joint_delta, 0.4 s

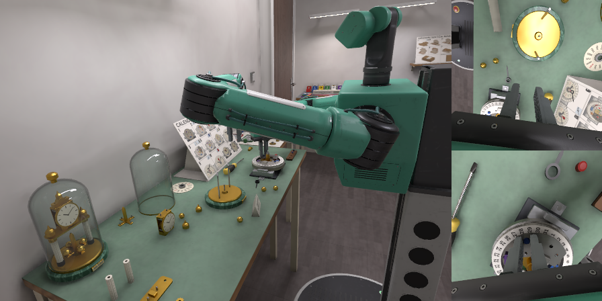R joints 70 52 -72 121 -99 98 -63, 487 -223 919, 0 0 -100, -76 -65 0, 12. L joints 110 25 -96 105 -72 88 -11, 516 39 1075, -1 0 -100, 100 1 -1, 24. Torso joints 605. Base. Camera 107 936 1383, 42 -84 -34, -90 -43 -7

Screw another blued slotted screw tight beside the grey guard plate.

R499501500503500500503500 B500500501
